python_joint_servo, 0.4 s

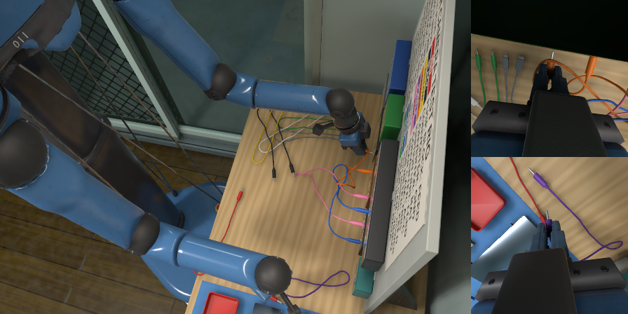R joints 3 10 88 4 -106 -152, 468 -219 102, -13 8 -99, 50 87 0, 11. L joints 1 19 73 0 -72 -1, 630 220 101, 34 0 -94, 0 -100 0, 11. Torso joints 801. Base. Camera 599 -380 1156, -27 41 -87, 95 28 -16
right.servo_j([0.049, 0.171, 1.544, 0.074, -1.849, -2.655])
right.gripper.move(0.011)
left.servo_j([0.010, 0.336, 1.276, 0.006, -1.262, -0.010])
left.gripper.move(0.011)
torso.move(0.801)
base.move(0.000, 0.000, 0.000)

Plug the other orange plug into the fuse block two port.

right.gripper.move(0.000)
left.servo_j([0.012, 0.352, 1.256, 0.006, -1.259, -0.012])
left.gripper.move(0.000)
